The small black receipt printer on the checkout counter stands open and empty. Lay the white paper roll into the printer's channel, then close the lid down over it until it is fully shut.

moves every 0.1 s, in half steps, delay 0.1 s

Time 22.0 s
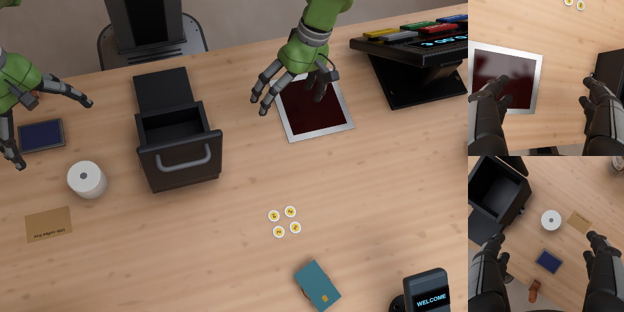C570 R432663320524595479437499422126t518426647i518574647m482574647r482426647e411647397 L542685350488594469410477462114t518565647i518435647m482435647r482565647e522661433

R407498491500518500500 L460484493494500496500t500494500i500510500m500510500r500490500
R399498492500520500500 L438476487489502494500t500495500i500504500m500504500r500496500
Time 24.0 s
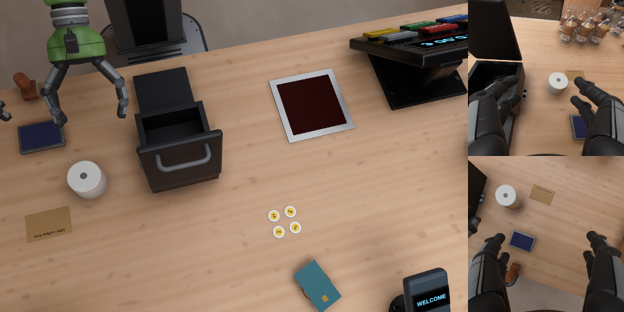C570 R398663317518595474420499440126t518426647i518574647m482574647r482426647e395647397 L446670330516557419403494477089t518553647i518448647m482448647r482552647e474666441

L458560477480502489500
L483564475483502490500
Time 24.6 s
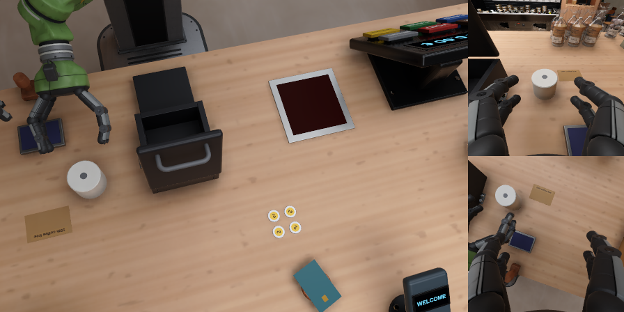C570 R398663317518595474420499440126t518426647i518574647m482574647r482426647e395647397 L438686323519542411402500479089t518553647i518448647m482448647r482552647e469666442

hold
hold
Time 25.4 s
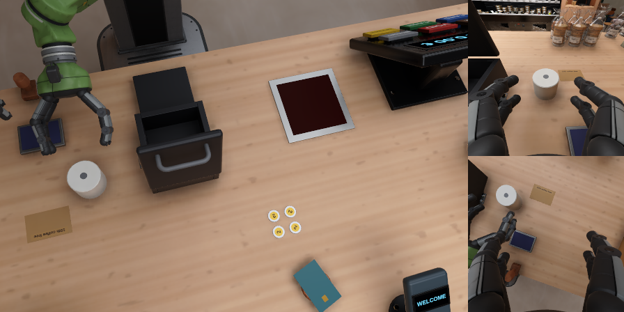C570 R398663318518595474420499440126t518426647i518574647m482574647r482426647e395647397 L439686323519542411402500479089t518553647i518448647m482448647r482552647e470667443

L503506497t500496500i500501500m500501500r500499500
L505514487t500495500i500502500m500502500r500498500
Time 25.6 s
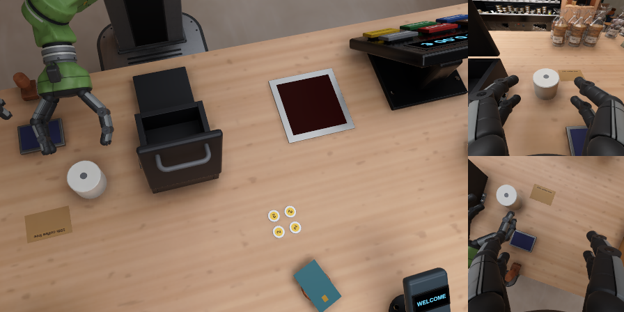C570 R398663318518595474420499440126t518426647i518574647m482574647r482426647e395647397 L439686323519542411402500479089t518553647i518448647m482448647r482552647e470667443

L509524475t500490500i500510500m500510500r500490500
L510530466t500499500i500503500m500503500r500497500
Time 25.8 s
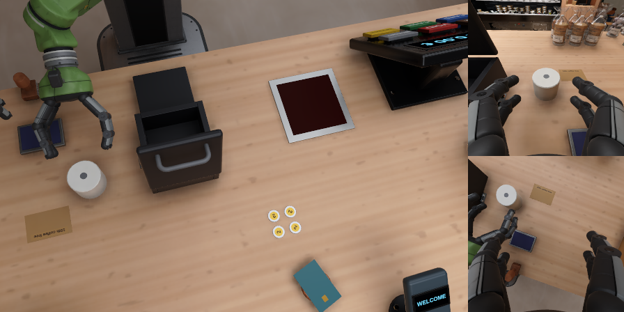C570 R398663318518595474420499440126t518426647i518574647m482574647r482426647e395647397 L439688321519542411402500479085t518550647i518448647m482448647r482552647e470666442

L509534464t500495500i500509500m500509500r500491500
L510530468t500504500i500497500m500497500r500503500
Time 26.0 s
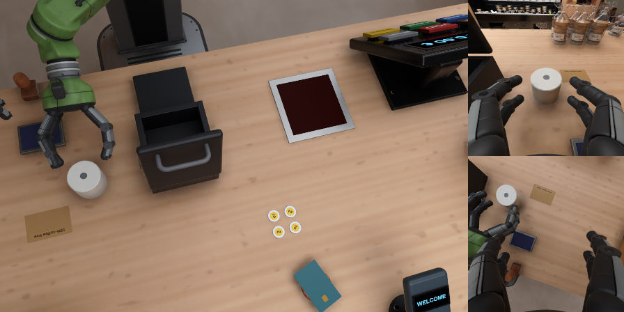C570 R398663318518595474420499440126t518426647i518574647m482574647r482426647e395647397 L440692316519542411402500479076t518546647i518454647m482454647r482546647e469664439

L508522473
L506514478
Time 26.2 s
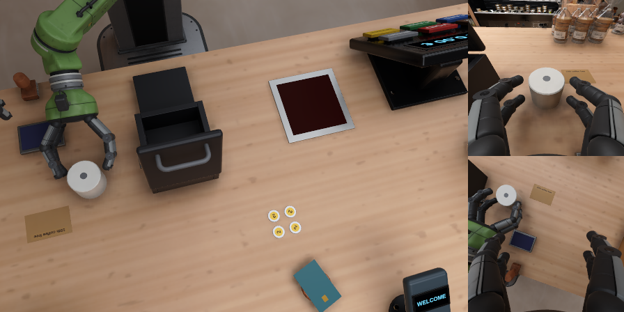C570 R398663318518595474420499440126t518426647i518574647m482574647r482426647e395647397 L441695313519542411402500479074t518545647i518456647m482456647r482544647e469661435

L506508484
L505506491
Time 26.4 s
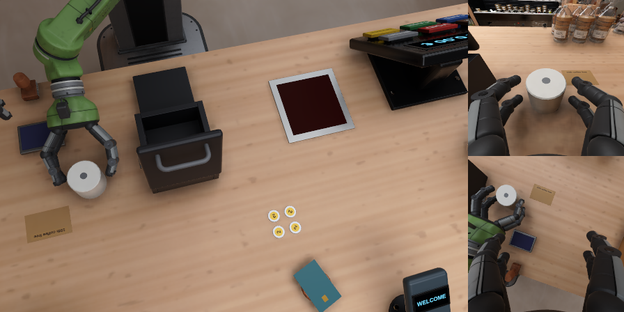C570 R398663318518595474420499440126t518426647i518574647m482574647r482426647e395647397 L442696311519542411402500479081t518549647i518452647m482452647r482548647e468658433

hold
hold
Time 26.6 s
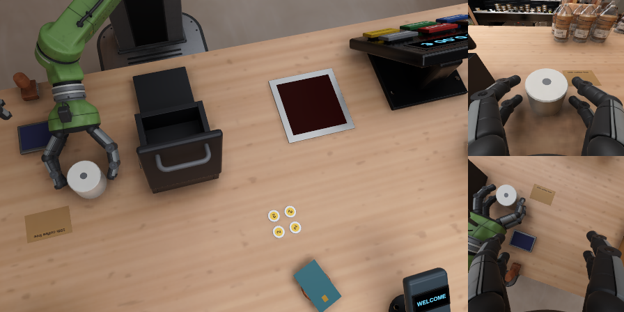C570 R398663318518595474420499440126t518426647i518574647m482574647r482426647e395647397 L442698309519542411402500479082t518549647i518451647m482451647r482549647e468657431

hold
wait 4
Lt500493500i500505500m500505500r500495500
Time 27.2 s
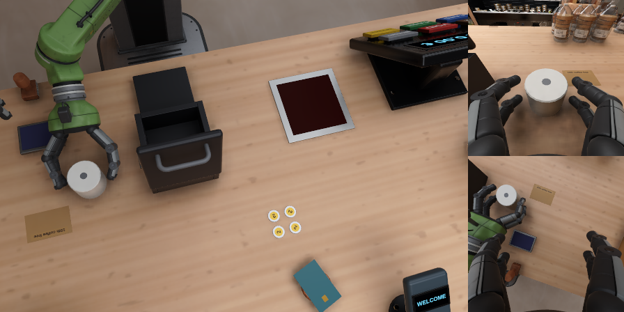C570 R398663318518595474420499440126t518426647i518574647m482574647r482426647e395647397 L442698309519542411402500479082t518549647i518451647m482451647r482549647e468657431

Lt500488500i500510500m500510500r500490500
Lt500488500i500511500m500511500r500489500
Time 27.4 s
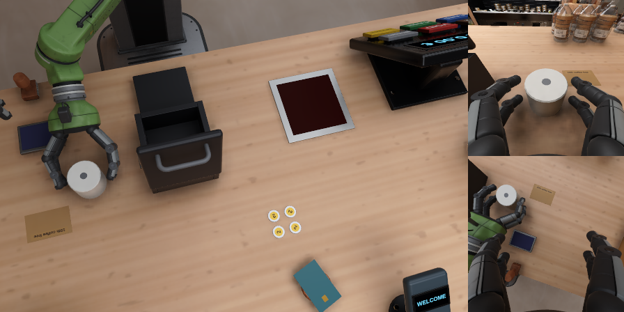C570 R398663318518595474420499440126t518426647i518574647m482574647r482426647e395647397 L442698309519542411402500479076t518545647i518453647m482453647r482547647e468657431

Lt500491500i500511500m500511500r500489500
Lt500489500i500512500m500512500r500488500
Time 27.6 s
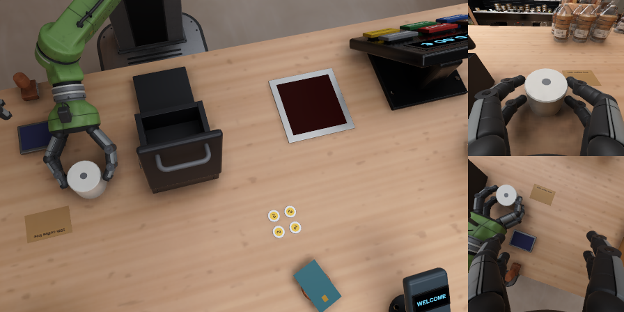C570 R398663318518595474420499440126t518426647i518574647m482574647r482426647e395647397 L442698309519542411402500479061t518538647i518460647m482460647r482540647e468657431

Lt500498499i500504499m500504499r500496499
Lt500491498i500514497m500514497r500487497
Lt500483496i500524494m500525494r500477494
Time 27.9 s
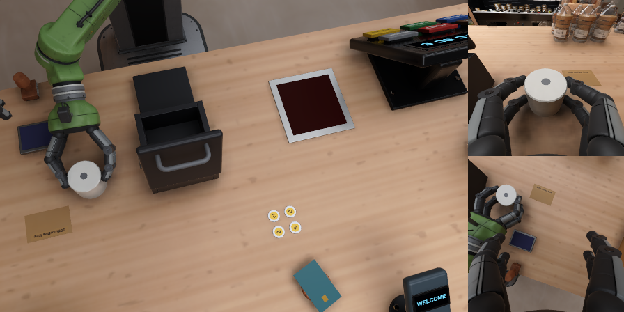C570 R398663318518595474420499440126t518426647i518574647m482574647r482426647e395647397 L442698309519542411402500479057t518536647i518463647m482463647r482536647e468657431

L502494504t500481495i500527493m500527493r500473493
L500490504r500474493
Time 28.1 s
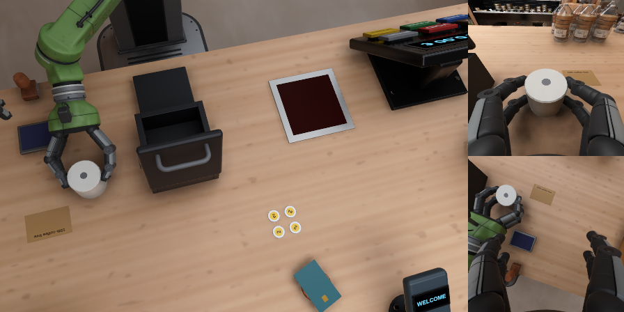C570 R398663318518595474420499440126t518426647i518574647m482574647r482426647e395647397 L442698309519542411402500479055t518535647i518464646m482464646r482536647e468657431

L500480504502498504500
L502470504503492507500
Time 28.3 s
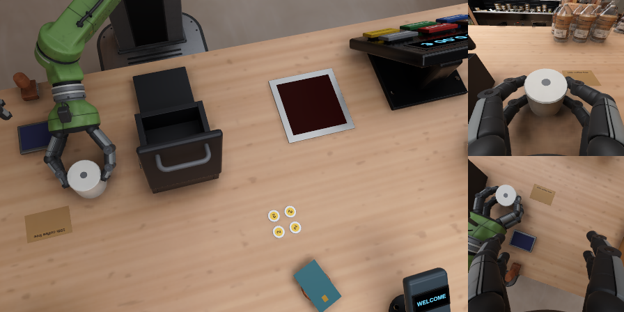C570 R398663318518595474420499440126t518426647i518574647m482574647r482426647e395647397 L442697309519542411402500479054t518535646i518464646m482464646r482535646e468657431

L503460501507486512500
L503452501510482520500
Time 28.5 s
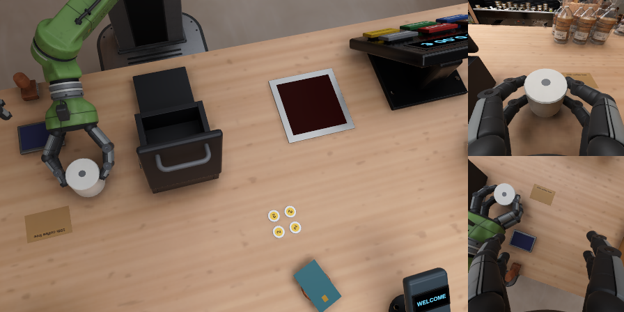C570 R398663318518595474420499440126t518426647i518574647m482574647r482426647e395647397 L442695309520544412403498477054t518535646i518464646m482464646r482535646e468657431

L502446499512480523500
L503450501514478524500
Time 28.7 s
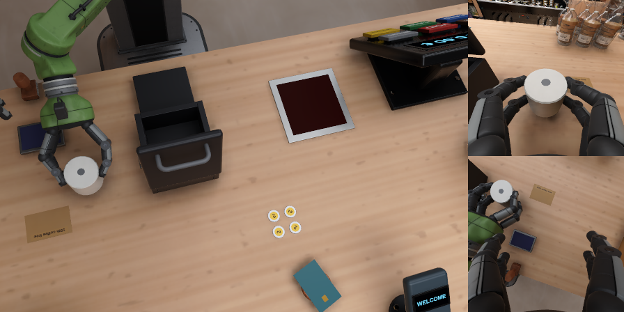C570 R398663318518595474420499440126t518426647i518574647m482574647r482426647e395647397 L442690309522548415405493471054t518535646i518464646m482464646r482535646e467654429

L506452504515476526500
L511456511515474526500
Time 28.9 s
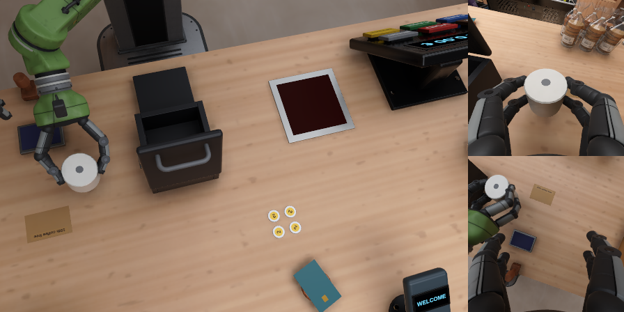C570 R398663318518595474420499440126t518426647i518574647m482574647r482426647e395647397 L442686309524554420408486463054t518535646i518464646m482464646r482535646e465651427

L516462517515474526500
L521468524515476526500
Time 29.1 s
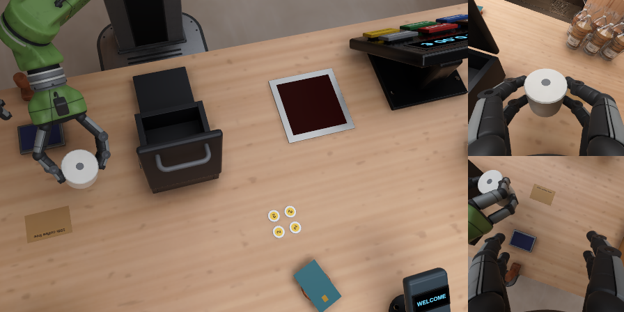C570 R398663318518595474420499440126t518426647i518574647m482574647r482426647e395647397 L443681310526561425414480454054t518535646i518464646m482464646r482535646e465647425

L526474530515476526500
L529476533515476526500
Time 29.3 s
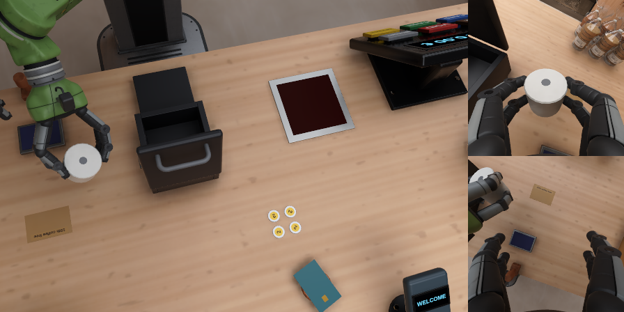C570 R398663318518595474420499440126t518426647i518574647m482574647r482426647e395647397 L445679312526567431420475446054t518535646i518464646m482464646r482535646e465646423

L530480535515476526500
L530480535515474526500
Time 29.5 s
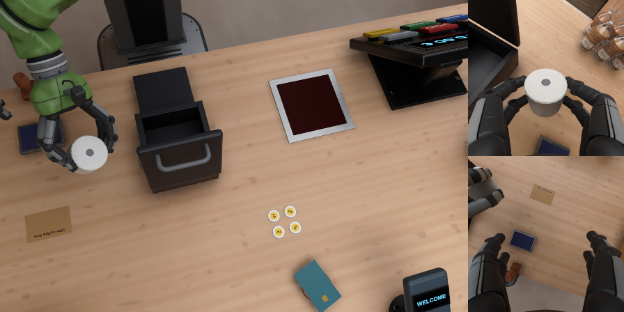C570 R398663318518595474420499440126t518426647i518574647m482574647r482426647e395647397 L447676315525573437428471438054t518535646i518464646m482464646r482535646e467646423

L530480535515474526500
L530480535515476526500
